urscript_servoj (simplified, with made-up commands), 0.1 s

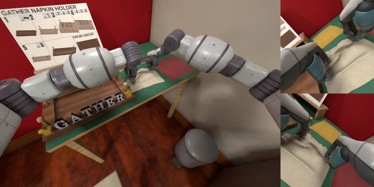R joints 100 52 -61 98 65 -64 17, 841 -243 34, 0 0 -100, 91 42 0, 0, tips 23 59 149, 29 72 153, 6 54 151. L joints 111 21 -80 102 40 -94 85, 780 -80 24, 0 0 -100, -99 -16 0, 52, tips 21 -22 153, 30 -94 155, 6 -94 154. Torso joints 272. Base. Camera 257 -18 458, 65 -15 -75, -23 -97 0
right: servoj([1.7457, 0.9132, -1.0649, 1.7164, 1.1342, -1.1148, 0.3048])
right: rq_move(255)
right: set_thumb([0.023, 0.059, 0.149])
right: set_index([0.029, 0.072, 0.153])
right: set_middle([0.006, 0.054, 0.151])
left: servoj([1.9384, 0.3613, -1.4020, 1.7793, 0.6899, -1.6492, 1.4824])
left: rq_move(144)
left: set_thumb([0.021, -0.022, 0.153])
left: set_index([0.030, -0.094, 0.155])
left: set_middle([0.006, -0.094, 0.154])
set_torso([0.272])
set_base([0.000, 0.000, 0.0000])

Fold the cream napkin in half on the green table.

right: set_thumb([0.025, 0.073, 0.142])
right: set_index([0.029, 0.059, 0.148])
right: set_middle([0.007, 0.051, 0.149])
left: servoj([1.9346, 0.3610, -1.4038, 1.7784, 0.6849, -1.6463, 1.4842])
left: rq_move(143)
left: set_thumb([0.021, -0.021, 0.153])
set_base([0.000, 0.000, 0.0001])
